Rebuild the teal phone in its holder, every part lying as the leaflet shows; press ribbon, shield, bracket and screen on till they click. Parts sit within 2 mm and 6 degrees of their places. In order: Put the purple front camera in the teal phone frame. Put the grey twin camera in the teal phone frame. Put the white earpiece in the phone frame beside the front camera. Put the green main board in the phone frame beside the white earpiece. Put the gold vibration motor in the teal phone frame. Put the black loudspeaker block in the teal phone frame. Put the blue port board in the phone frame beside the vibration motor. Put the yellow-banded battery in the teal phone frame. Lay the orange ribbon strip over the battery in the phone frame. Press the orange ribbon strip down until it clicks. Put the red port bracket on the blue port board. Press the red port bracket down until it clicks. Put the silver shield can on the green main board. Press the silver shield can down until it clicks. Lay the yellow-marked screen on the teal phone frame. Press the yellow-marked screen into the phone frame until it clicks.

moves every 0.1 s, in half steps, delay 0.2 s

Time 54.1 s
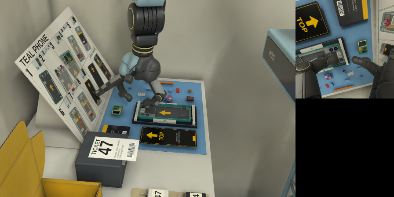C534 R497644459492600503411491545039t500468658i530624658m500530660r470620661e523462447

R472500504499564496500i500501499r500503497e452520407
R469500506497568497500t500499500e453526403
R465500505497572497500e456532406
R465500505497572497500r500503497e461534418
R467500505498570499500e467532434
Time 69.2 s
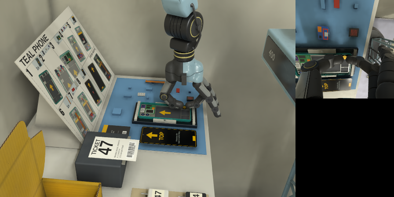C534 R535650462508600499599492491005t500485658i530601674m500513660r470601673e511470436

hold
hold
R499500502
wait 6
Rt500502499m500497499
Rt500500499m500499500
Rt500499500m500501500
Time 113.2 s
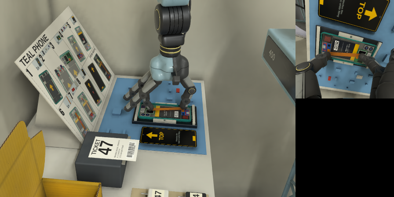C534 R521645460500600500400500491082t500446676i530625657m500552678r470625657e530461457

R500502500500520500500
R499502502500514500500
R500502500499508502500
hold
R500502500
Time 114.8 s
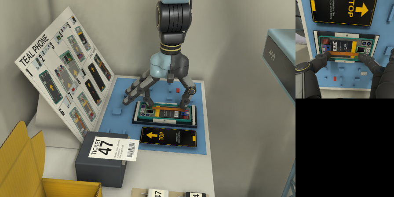C534 R520644460499600499400499508080t500447675i530625657m500550678r470625657e531460457

hold
R502502501501502498500t500504500m500496500
R501502502t500505499m500495499
R500504500501502498500t500505499m500495499
R502506501t500501500m500499500
Rt500508500i500497502m500489499r500498501
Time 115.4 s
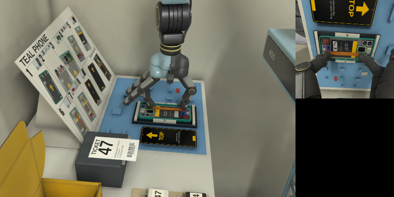C534 R521644460500600500400500508077t500449675i530625657m500549678r470625657e530460456

Rt500503498i500500499m500498498r500500499
Rt500505499i500499501m500493499r500499500
Rt500508498i500496503m500490498r500495505
Rt500498499i500501499m500503499r500501499
R500504500t500497499
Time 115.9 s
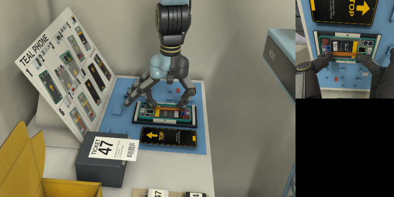C534 R521645460500600500400500509064t500455674i530623658m500542676r470623658e529461456

R500500500i500504497
Rr500505496
Rr500505496
hold
Rr500503497
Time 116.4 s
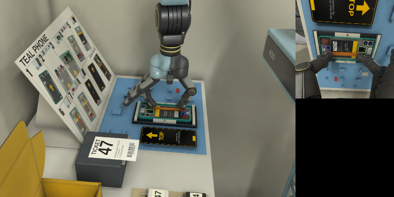C534 R521645460500600500400500509067t500454673i530625656m500544675r470620661e529461456

R500502500
R500506500
R500512500
R500514500
R500516500
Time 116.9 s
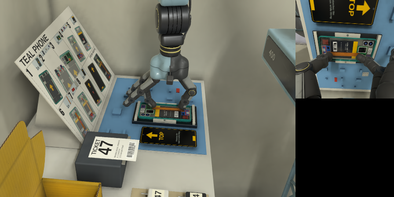C534 R521645460500600500400500509068t500453673i530625657m500544675r470624657e529461457

R500516500
R500518500t500500501
Rm500500502
hold
Rm500499503
hold
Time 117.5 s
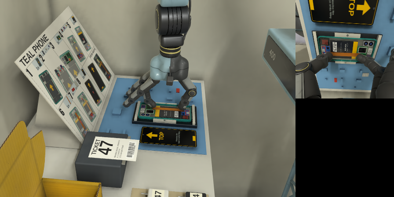C534 R521646460500600500400500509068t500453672i530625657m500545673r470625657e529462457

hold
Rt500500502m500500503
R500514500t500504496m500497497
R500502500t500507491m500493491
R502492501t500510486m500490486
R503480503t500511488m500489489
R506476514m500490494
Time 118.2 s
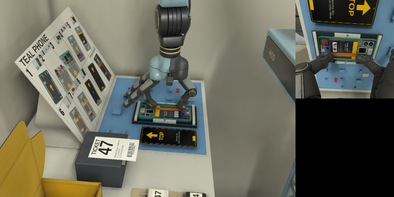C534 R521646460500600500400500509058t500458668i530625657m500539669r470625657e529462457

R512486539498502501500t500505497m500490498
R517492563497504503500t500503499m500490499
R525498580497506503500t500503501m500489500
R527500587497504503500t500505502m500495500
R529502587497504503500t500507501m500495500
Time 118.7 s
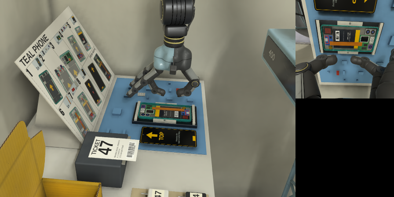C534 R524642470498600498401499511032t500469656i530625657m500524660r470625657e534458459

R527502587499506504500t500510501
R525506578499506504500t500501499i500499501m500496498
R521512564499504504500t500507496i500495505m500485493r500495505
R515520548t500500499i500500501m500499500r500501500
R510524532499502502500t500504501i500501499
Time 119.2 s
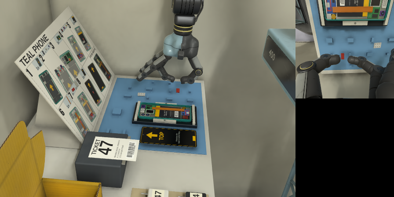C534 R531643492495600496401496515018t500476658i530625657m500517659r470625657e545460473

R504522516t500499501m500505503r500502498
R503516505t500503501m500504502
Ri500503497
R499502498r500503497
hold
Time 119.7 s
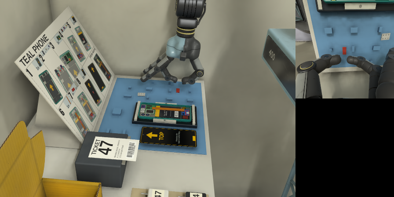C534 R533648498494600496401495516014t500479658i530622659m500516660r470623659e549465482

hold
hold
R500510500
R500520500
R500524500
R499522502500498500500
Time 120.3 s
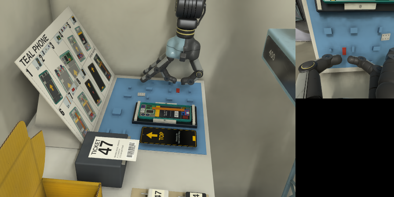C534 R533649498494600496402495516013t500481658i530622659m500517660r470622659e549466483

R500518500
R501514498
R500508500
hold
hold
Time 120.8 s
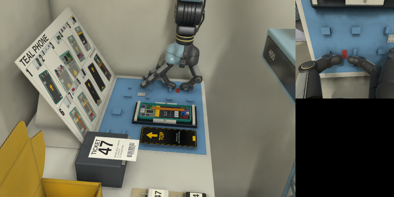C534 R533654498494600496401495516013t500481658i530622659m500517660r470622659e549471488

Rt500501500i500503498m500498500r500502498
Rt500505500m500495500
hold
Rm500495500
Rt500504500m500495500
Rt500499500m500498499
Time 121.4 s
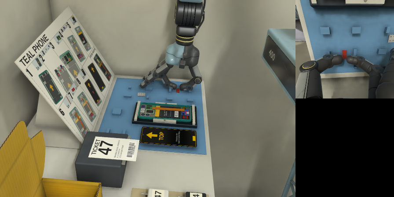C534 R533654498494600496401495516007t500484658i530624657m500513660r470622660e549471488

Rt500501499i500497503m500496497r500501499
Rt500501498i500493506m500495496r500497503
Rt500503498i500493506m500494497r500494505
Ri500492506r500493505
Ri500492506m500495498r500494505
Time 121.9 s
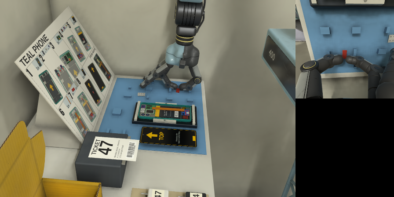C534 R533654498494600496401495516005t500484658i530622659m500512660r470620661e549471488

Ri500492506r500496503
R502500499i500492506r500494504
R502498499r500496503
R502486499
R497470497i500492505r500496502e481474463
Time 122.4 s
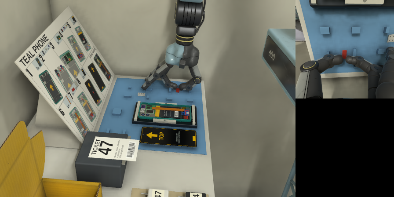C534 R532654498494600496401494516005t500484658i530616664m500512660r470613666e550471488

R474462488501504498500i500493505r500499500
R454466480501512498500i500494504
R458480480500536500500t500504498i500495503r500496502
R478492483500564500500i500498501r500493504
R491498487500578500500
